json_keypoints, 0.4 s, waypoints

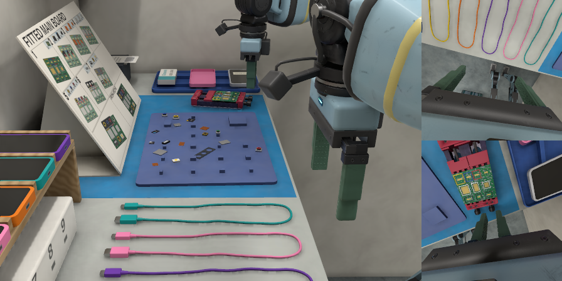R 421 -456 59, -1 0 -100, -22 -98 1, 20. L 404 226 142, 0 0 -100, 0 -100 0, 110. Base. Camera 572 722 426, -3 -91 -41, -100 4 0
{"right": {"points": [422.8, -455.5, 178.8, 425.7, -436.6, 58.6, 416.8, -475.6, 58.9]}, "left": {"points": [404.5, 226.0, 261.5, 404.5, 160.8, 141.6, 404.5, 290.8, 141.5]}, "base": [0.0, 0.0, 0.000]}

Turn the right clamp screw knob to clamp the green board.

{"right": {"points": [425.0, -451.4, 160.8, 425.6, -442.4, 40.7, 421.1, -461.9, 40.9]}, "left": {"points": [404.7, 226.5, 261.6, 404.7, 161.4, 141.7, 404.7, 291.4, 141.6]}, "base": [0.0, -0.3, 0.000]}
